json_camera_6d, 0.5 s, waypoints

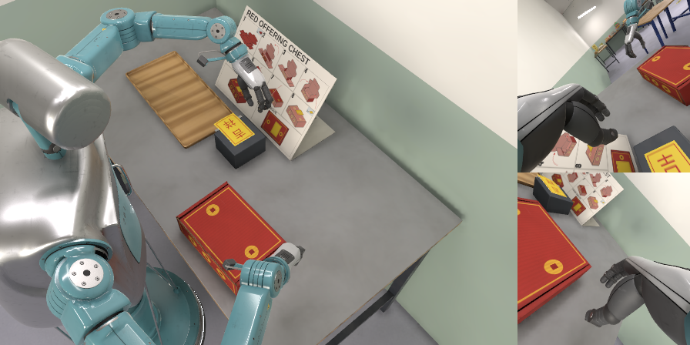R 58 236 1100, 1 56 83, 60 -67 44, 59, tips 15 10 125, 21 84 126, 4 84 125. L -7 -190 1288, 15 69 71, -70 -43 57, 27, tips 16 -25 125, 21 -67 125, 4 -68 125. Base. Camera 1173, -1 -56 -83
{"right": {"position": [0.058, 0.236, 1.100], "rotation": [-0.799, -0.496, 0.340, 0.601, -0.666, 0.441], "gripper": 0.059, "thumb": [0.015, 0.010, 0.125], "index": [0.021, 0.084, 0.126], "middle": [0.004, 0.084, 0.125]}, "left": {"position": [-0.007, -0.190, 1.288], "rotation": [-0.701, 0.578, -0.418, -0.697, -0.434, 0.570], "gripper": 0.027, "thumb": [0.016, -0.025, 0.125], "index": [0.021, -0.067, 0.125], "middle": [0.004, -0.068, 0.125]}, "base": [0.000, 0.000, 0.000]}

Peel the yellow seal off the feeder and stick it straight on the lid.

{"right": {"position": [0.058, 0.236, 1.100], "rotation": [-0.799, -0.496, 0.340, 0.601, -0.666, 0.442], "gripper": 0.059, "thumb": [0.015, 0.010, 0.125], "index": [0.021, 0.084, 0.126], "middle": [0.004, 0.084, 0.125]}, "left": {"position": [-0.130, -0.227, 1.413], "rotation": [-0.777, 0.521, -0.355, -0.439, -0.045, 0.897], "gripper": 0.026, "thumb": [0.016, -0.026, 0.124], "index": [0.021, -0.067, 0.125], "middle": [0.004, -0.067, 0.125]}, "base": [0.000, 0.000, 0.000]}
